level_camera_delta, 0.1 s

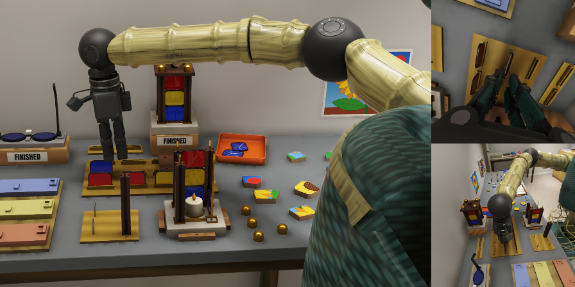R -204 556 1231, 10 99 1, -13 0 99, 17. Base. Camera 1426, 1 40 92, 100 -3 0

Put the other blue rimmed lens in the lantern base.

R499508500 B500500500
